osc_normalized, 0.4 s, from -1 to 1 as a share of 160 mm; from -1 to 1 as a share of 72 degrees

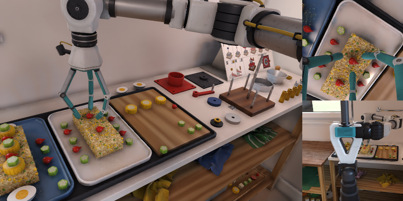R 625 -94 73, 0 0 -100, -11 -99 0, 49, tips 0 -31 200, 26 15 200, -27 15 200. Camera 112 162 458, 61 -60 -51, -66 -75 9

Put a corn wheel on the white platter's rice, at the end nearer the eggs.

[0.009, -0.450, 0.009, 0.000, 0.000, 0.000, 0.44, 0.000, 0.000, 0.000, 0.000, 0.000, 0.000, 0.000, 0.000, 0.000]
